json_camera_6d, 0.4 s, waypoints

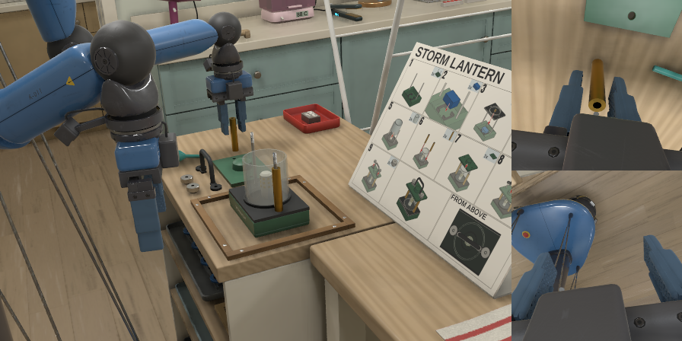R -135 67 817, 9 91 40, 10 39 -92, 94. L -52 -100 1434, 8 91 40, -94 20 -28, 30. Base. Camera 539, -8 -91 -40
{"right": {"position": [-0.135, 0.067, 0.817], "rotation": [0.991, -0.122, 0.059, 0.102, 0.390, -0.915], "gripper": 0.094}, "left": {"position": [-0.052, -0.100, 1.434], "rotation": [0.342, 0.358, -0.869, -0.937, 0.204, -0.285], "gripper": 0.030}, "base": [0.000, 0.000, 0.000]}

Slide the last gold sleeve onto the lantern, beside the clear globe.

{"right": {"position": [-0.135, 0.067, 0.817], "rotation": [0.991, -0.122, 0.059, 0.102, 0.390, -0.915], "gripper": 0.094}, "left": {"position": [-0.050, -0.087, 1.440], "rotation": [0.342, 0.358, -0.869, -0.936, 0.206, -0.284], "gripper": 0.000}, "base": [0.000, 0.000, 0.000]}
